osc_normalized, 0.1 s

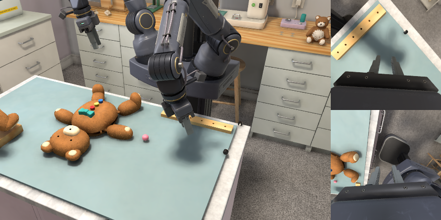R 302 -255 184, -13 22 -97, -87 -50 0, 33. L 497 275 92, -25 20 -95, 65 76 -1, 30. Base. Camera 1127 583 625, -71 -43 -56, -52 85 0

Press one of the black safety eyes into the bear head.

[0.001, 0.002, 0.000, 0.000, 0.000, 0.000, 0.40, -0.035, 0.149, -0.023, 0.022, 0.031, 0.228, 0.45, 0.000, 0.000, 0.000]
